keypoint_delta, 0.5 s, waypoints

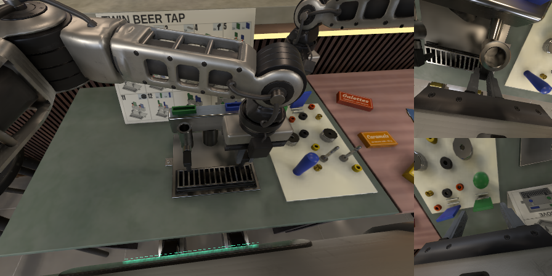R 224 340 415, 0 100 0, -99 0 -14, 74. L 85 334 181, 0 100 0, 100 0 10, 16. Base. Head -6 55. Camera 429, 0 82 57, 100 0 0

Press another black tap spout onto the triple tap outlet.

R500500500 L498500521492499500508499502 B500500500 E499500
